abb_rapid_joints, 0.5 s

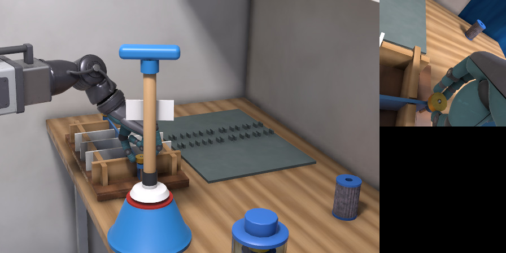R joints -19 88 42 -27 -60 49, 657 146 89, 3 2 -100, 93 -38 2, 22, tips 10 27 122, 24 65 123, 7 64 123, -8 29 65, -17 31 57. Torso joints 622. Base. Camera 329 -1124 683, 30 88 -37, 95 -32 2
MoveAbsJ [-19.0,88.3,42.4,-26.7,-60.0,49.2], vmax, fine, tool0;
g_MoveTo 21.8;
Set_thumb [10.1,27.4,121.5];
Set_index [24.2,64.5,122.6];
Set_middle [6.6,63.9,122.9];
Set_ring [-7.6,29.2,64.8];
Set_little [-17.1,31.3,56.9];
Set_torso [622.3];
Set_base [0.0,0.0,0.0];

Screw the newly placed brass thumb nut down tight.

MoveAbsJ [-19.0,88.3,42.6,-26.7,-60.1,49.3], vmax, fine, tool0;
g_MoveTo 37.4;
Set_thumb [14.1,20.9,121.4];
Set_index [24.3,73.8,122.7];
Set_middle [6.6,73.2,122.7];
Set_ring [-8.5,30.2,70.8];
Set_little [-17.3,30.6,64.5];
